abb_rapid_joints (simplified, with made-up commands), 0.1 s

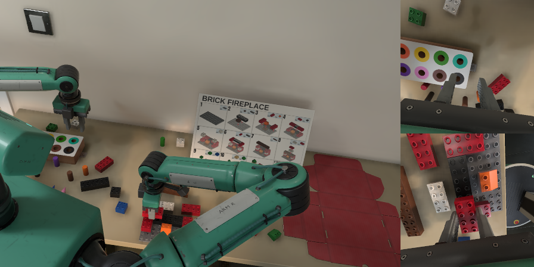R joints 102 38 -117 128 -94 69 -18, 418 -135 60, -1 0 -100, -96 -29 1, 30. L joints 92 51 -93 107 90 -88 72, 567 257 128, 0 1 -100, 29 -96 -1, 39. Torso joints 565. Base. Camera -157 -418 1012, 70 20 -68, 37 -92 11
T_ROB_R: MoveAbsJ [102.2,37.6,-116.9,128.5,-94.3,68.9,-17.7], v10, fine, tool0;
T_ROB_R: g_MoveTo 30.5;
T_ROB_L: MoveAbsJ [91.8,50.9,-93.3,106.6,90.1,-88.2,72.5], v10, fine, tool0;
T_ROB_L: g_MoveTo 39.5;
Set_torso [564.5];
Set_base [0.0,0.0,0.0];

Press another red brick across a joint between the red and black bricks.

T_ROB_R: MoveAbsJ [102.1,37.6,-116.9,128.4,-94.4,68.9,-17.8], v10, fine, tool0;
T_ROB_R: g_MoveTo 0.4;
T_ROB_L: MoveAbsJ [91.8,50.8,-93.3,106.5,90.1,-88.3,72.5], v10, fine, tool0;
Set_base [0.2,0.1,0.0];
